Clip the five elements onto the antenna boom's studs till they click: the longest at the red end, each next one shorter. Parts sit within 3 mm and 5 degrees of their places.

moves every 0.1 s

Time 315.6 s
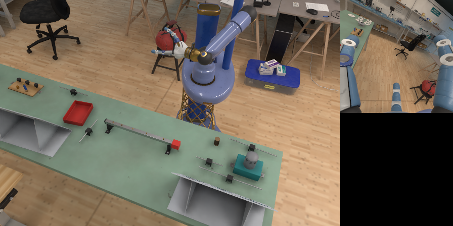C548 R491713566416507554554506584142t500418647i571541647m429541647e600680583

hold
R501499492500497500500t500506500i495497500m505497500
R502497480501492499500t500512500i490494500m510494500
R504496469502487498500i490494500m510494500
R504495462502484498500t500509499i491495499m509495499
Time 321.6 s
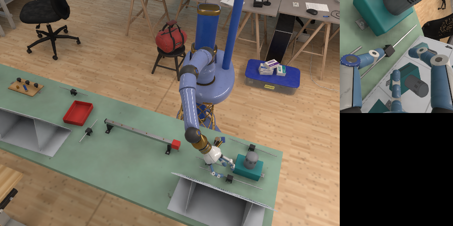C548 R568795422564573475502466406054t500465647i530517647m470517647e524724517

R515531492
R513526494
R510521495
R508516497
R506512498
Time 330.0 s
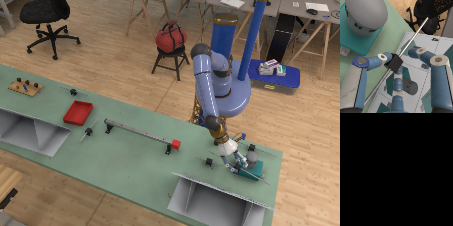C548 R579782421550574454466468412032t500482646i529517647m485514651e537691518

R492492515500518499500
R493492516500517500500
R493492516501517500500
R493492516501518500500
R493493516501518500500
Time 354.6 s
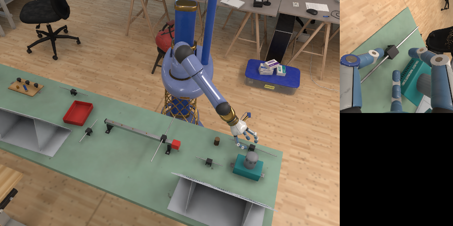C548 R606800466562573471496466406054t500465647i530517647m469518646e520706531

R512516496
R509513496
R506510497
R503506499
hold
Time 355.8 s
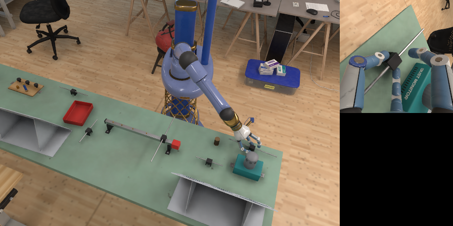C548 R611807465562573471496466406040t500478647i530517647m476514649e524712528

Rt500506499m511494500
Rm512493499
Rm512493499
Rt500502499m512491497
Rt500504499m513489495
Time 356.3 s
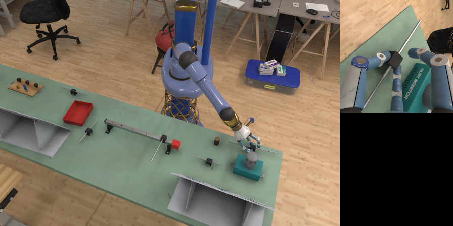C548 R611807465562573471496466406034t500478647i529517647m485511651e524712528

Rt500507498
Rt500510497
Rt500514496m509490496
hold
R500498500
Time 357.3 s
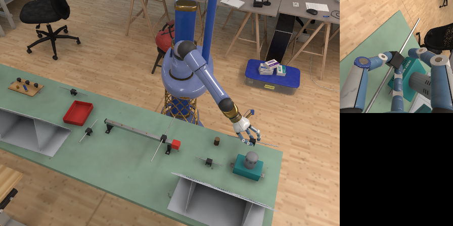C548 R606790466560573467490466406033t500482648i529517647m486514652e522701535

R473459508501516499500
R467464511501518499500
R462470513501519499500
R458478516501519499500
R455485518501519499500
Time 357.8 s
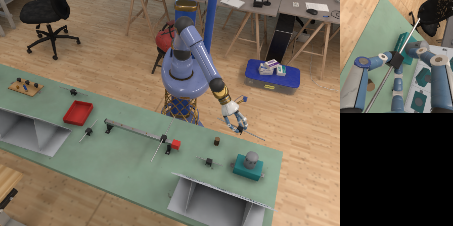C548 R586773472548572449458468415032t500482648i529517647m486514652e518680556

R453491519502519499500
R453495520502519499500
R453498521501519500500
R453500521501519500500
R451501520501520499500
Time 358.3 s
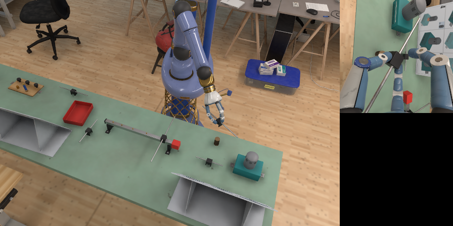C548 R561770483530571437431471434032t500482648i529517647m486514652e515671576

R450502518502520499500
R449502516502519499500
R450501514501519499500
R448501511501520499500
R448500508501520500500
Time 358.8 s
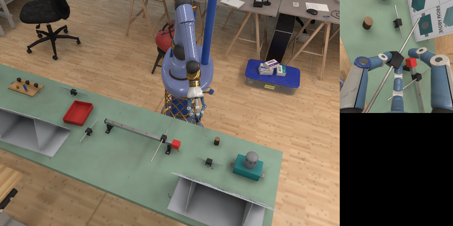C548 R533771490508572431411474463032t500482648i529517647m485514652e517667589

R448499505501519499500
R447499502501519499500
R447499500501519499500
R448500500501519499500
R448500501501520499500
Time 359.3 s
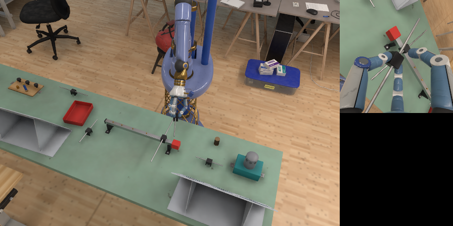C548 R505770491486574434403477495032t500482648i529517647m485514652e518667591

R448501501501520499500
R451501503500519499500
R453502505500517499500
R460508502501511500500
R468515498
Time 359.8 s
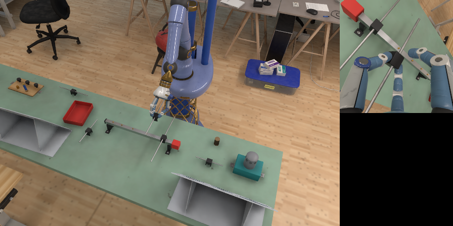C548 R480773493470575441405479521032t500482648i529517647m485514652e513668588

R478519494
R487518493
R495511495
hold
hold
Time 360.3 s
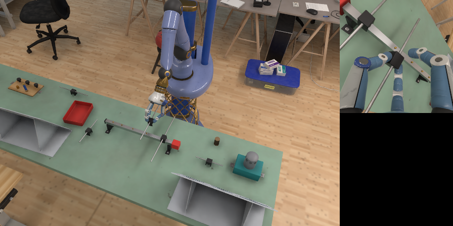C548 R476779491470575441405478521032t500482648i529517647m485514652e505670581

hold
R495503492500501502500
R491506483500501505500
R489509478500501506500
R490510479500501505500
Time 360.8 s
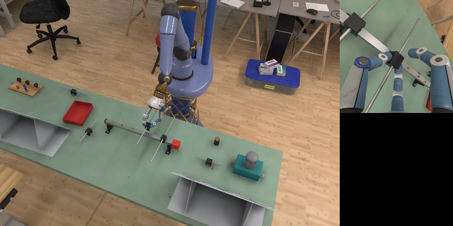C548 R472783484464573442407472522032t500482648i529517647m485514652e501673574

R493515485
R496519492
R498517497
R500512500
R500506501
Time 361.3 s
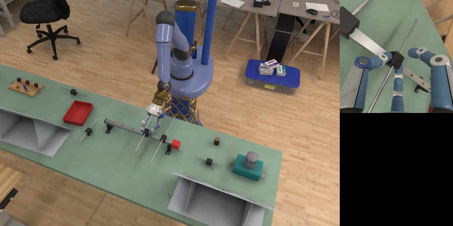C548 R470791481463572442407471522032t500482647i529517647m486515652e495679566

hold
R500500499
hold
hold
hold
Rt500498498i491495502
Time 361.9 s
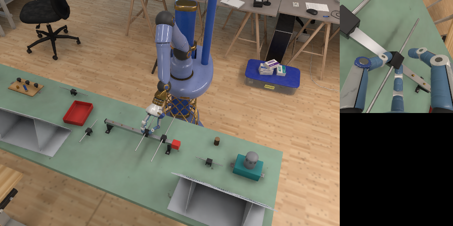C548 R470791480463572442407471522032t500482647i529517647m486515652e494679566

Rt500497497
Rt500497497i491495502
Rt500500497i488493499
Rt500504499i488493498
Rt500508500
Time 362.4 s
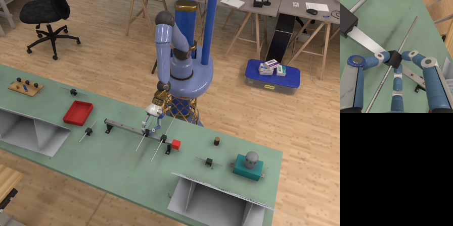C548 R469791481463572442407470523023t500477645i515509648m487512651e494679566

Rt500509501
Ri495497498
Ri492494496
Ri489491494m510487494
Ri486489492
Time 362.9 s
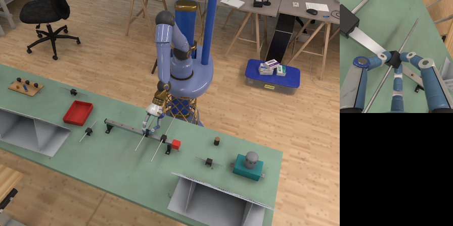C548 R470791481463572442407470523021t500480648i513509648m486513651e495679566

Ri484487490
R501502499i483487489
R502507501
R503512503
R503516504
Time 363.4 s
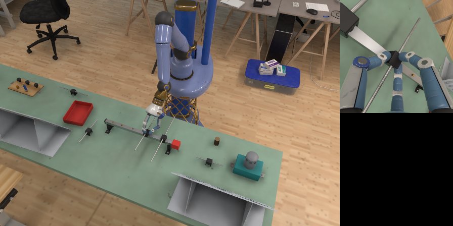C548 R470791481462571441407470523020t500479648i513507648m487513651e493680565

R503518504i494499497
R503518503i490497495
R502515503i486495493
R500507501i482491492
R499498498
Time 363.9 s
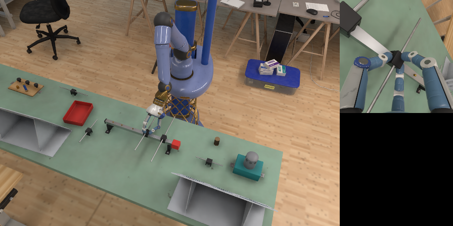C548 R470792481462571440407471523021t500482647i516510648m489516651e493680565

R500491497
R501487498m509486494
R502488499t500508497i486494493m514488493
Rt500507497i492496495m516488492
Ri497498498
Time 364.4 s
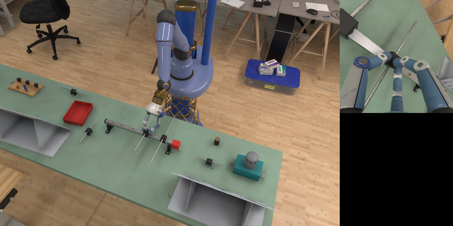C548 R470789480463572442407471523012t500480648i499501641m485513652e496678567

Rt500506498m516488492
Rt500504499m512491495
Rt500501499m504497498
Rt500499500i501501501m499500500
R501497500t500499500i502501501m498500500
Rt500498500i503502501m498500500
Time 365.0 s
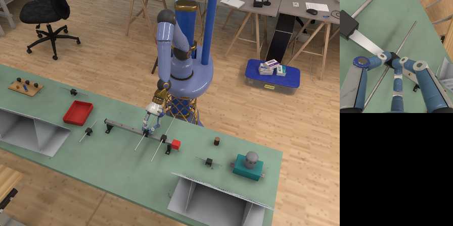C548 R470788480463572441407471523014t500480648i498501640m483515652e497677568

R501498500t500497500i503502500m498500499
R500496501t500494500i509505502m496501498
R496489504t500491499i517509504m490502495
R491482508t500487499i523512505m488502495
R479481515500502501500t500487499i523512505m489503497
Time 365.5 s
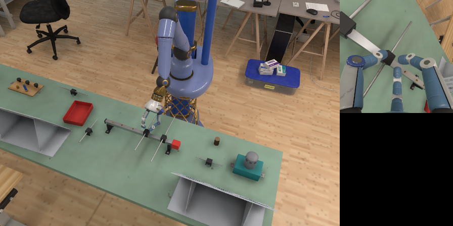C548 R468783482463572441407471523034t500470647i513509644m475516648e499675571

R469485523500505501500t500492500i517508503
R462489528501509500500t500498500m497501500
R460493530501513500500t500503500
R459497531501515500500i502501500m500499500e498498509
R458499531501516501500e495499507
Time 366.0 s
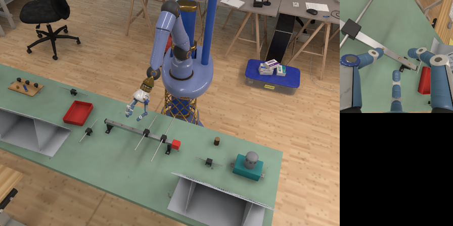C548 R448778497453572450413470539054t500464647i529517647m469518647e501672580

R457500532501517501500i501501500
R459501531501516501500
R459502531501516500500
R458503531500516500500
R458503530500516501500
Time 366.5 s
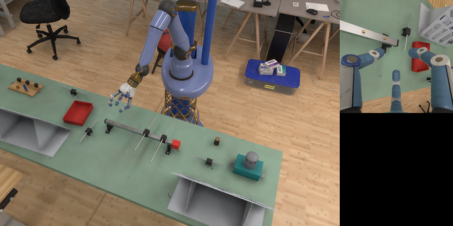C548 R425778515440573467428469562054t500465647i530518647m469518647e497672581

R458503530501516501500
R458503531501516501500
R459503530501515501500
R458503531501516501500
R458503531501516501500
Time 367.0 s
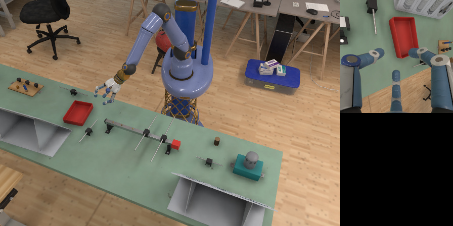C548 R402780533432572487450467580054t500465647i530518647m469517647e489676578

R458503530500516501500
R458503530500515500500
R457504530501515500500
R457505530501516501500
R458506529500516501500
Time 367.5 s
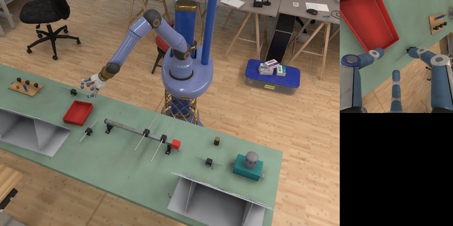C548 R379783550431572509475466591054t500465647i530518647m469517647e476683576

R458506529500515501500
R459508529501515501500
R461509527501513501500
R466510523500508501500
R471510519
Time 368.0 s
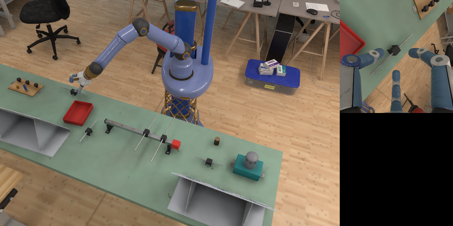C548 R358788566435572526498465594054t500465647i530518647m469517647e461696577

R478511513
R483512509
R491508505
R497502501500500501500
hold
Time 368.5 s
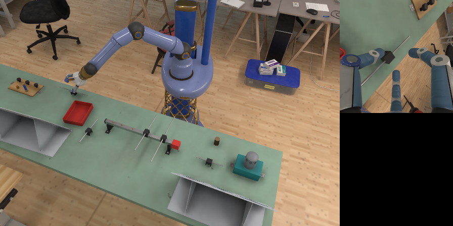C548 R351792571435571526499465594054t500465647i530518647m469517647e456702579

hold
hold
hold
R501500499
hold
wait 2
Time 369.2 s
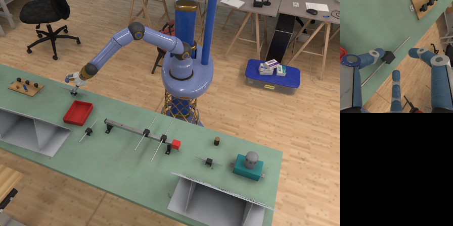C548 R351792570434571526499465594054t500465647i530518647m469517647e456701578

R499508505
R498518509
R496523510500501500500
R495523508
R493519506
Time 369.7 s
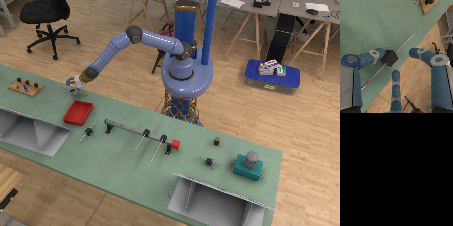C548 R349802574435571526499465594054t500465647i530518647m469517647e453706578

R493514504
R497507502
R499502500
R500500500
hold
hold
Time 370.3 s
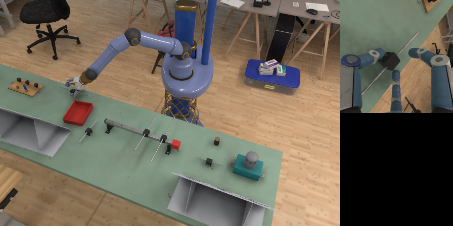C548 R348805575435571526499465594054t500465647i530518647m469517647e451709577

hold
Rt500516500i499499500m511494501
Rm509495503
Rm509495502
Rt500505499m510494500
Rm513493498
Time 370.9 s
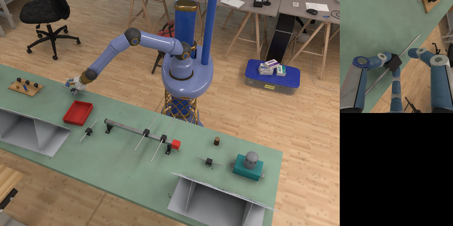C548 R348805575435571526499465594036t500480647i529517647m478512650e451709577

Rm512493499
Rt500503499m512493498
Rt500506498m513490496
Rt500508497
Rt500511495
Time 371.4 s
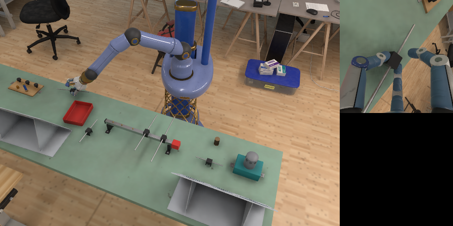C548 R348805575435571526499465594033t500478648i529517647m487512651e451709577

Rt500513494
hold
R501498499
R503489497
R506478494
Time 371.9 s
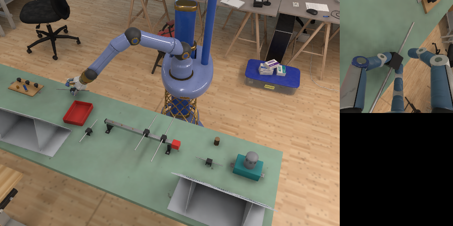C548 R348803574434571526499465594032t500481646i529517647m487514651e452708578

R515472487500497500500
R525472478500494500500
R533475471499490500500
R537480467499486499500
R539485466499484499500
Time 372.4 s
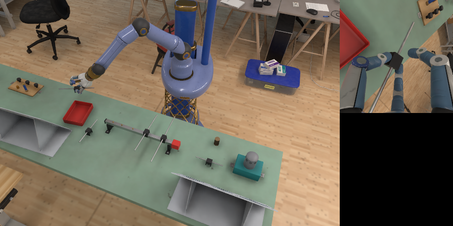C548 R362789562431571515486466593032t500481646i529517647m487514651e464693577

R540488466499483499500
R541490466499483498500
R541491467499483498500
R542492468499483499500
R544492469499484499500e523483507
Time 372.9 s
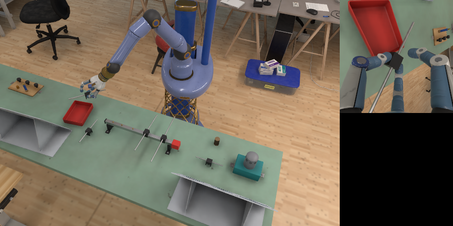C548 R383784543431572492457468584032t500481646i529517647m487514651e479682576

R545492471499484498500e520484512
R545492473499483498500
R546493473498483499500
R547493474498483499500
R547493477499483499500
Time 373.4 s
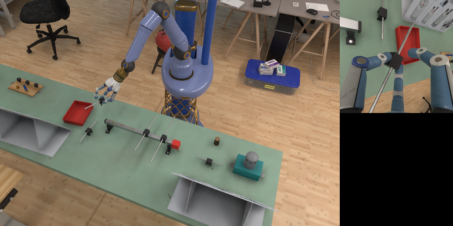C548 R408779527438573470433471568032t500481646i529517647m487514651e490674583

R547492477499483499500
R548492478499483498500
R548493479499483498500
R548495479499483499500
R548496478499483499500
